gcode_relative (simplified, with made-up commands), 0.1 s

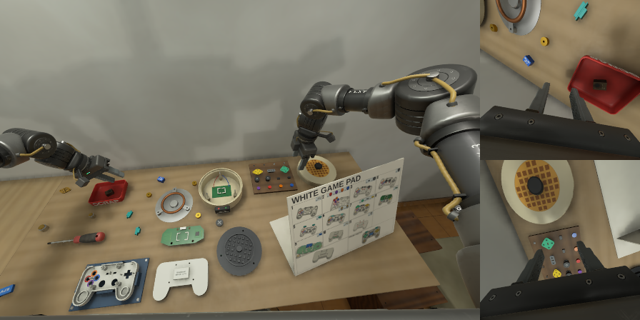R 637 -258 132, 0 0 -100, -99 -11 0, 64. L 593 494 98, 24 -33 -92, -22 90 -38, 40. Base. Camera 150 -17 700, 66 0 -75, -1 -100 -1

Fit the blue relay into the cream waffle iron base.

T1 G91 G1 X0.2 Y-0.4 Z-0.1
T2 G91 G1 X4.2 Y-10.7 Z0.0 A-0.3 B4.0 C10.0 S39.8
